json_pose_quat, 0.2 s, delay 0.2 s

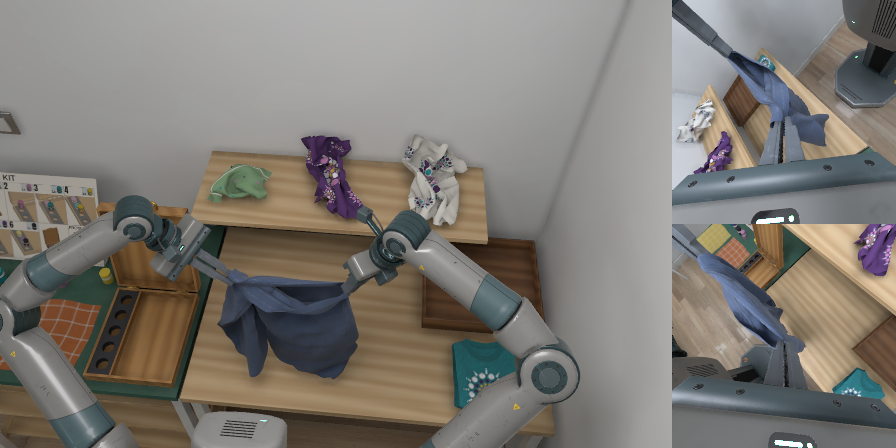R 478 -150 541, 14 40 -90, 63 -74 -23, 3. L 480 116 541, 10 -57 -82, -74 50 -44, 5. Base. Camera -268 -207 1637, 64 7 -76, 10 -100 -1
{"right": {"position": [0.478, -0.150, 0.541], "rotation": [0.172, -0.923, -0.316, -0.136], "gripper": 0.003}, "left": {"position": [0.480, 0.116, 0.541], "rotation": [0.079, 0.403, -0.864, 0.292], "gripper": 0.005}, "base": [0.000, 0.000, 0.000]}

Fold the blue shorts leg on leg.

{"right": {"position": [0.479, -0.152, 0.541], "rotation": [0.169, -0.925, -0.313, -0.135], "gripper": 0.000}, "left": {"position": [0.480, 0.118, 0.543], "rotation": [0.079, 0.401, -0.865, 0.290], "gripper": 0.000}}
